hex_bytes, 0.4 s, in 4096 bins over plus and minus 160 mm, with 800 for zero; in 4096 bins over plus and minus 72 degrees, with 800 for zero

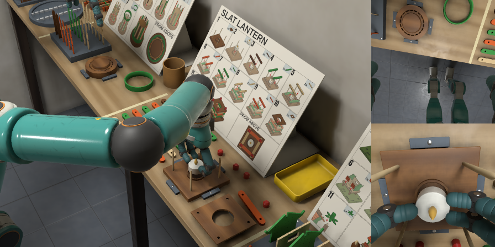R 25 911 930, -1 100 0, -53 0 85, 29, tips 0 -25 130, 12 22 131, -12 21 131. L -284 690 1327, 0 100 0, 63 0 -77, 126, tips 0 75 145, 12 -74 147, -12 -74 147. Base. Camera 953, 0 64 77, 100 0 0

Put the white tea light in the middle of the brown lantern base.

80280389B800800800E1E800800800800800800800800800800800800800800800000800800800800800800800800800800800800
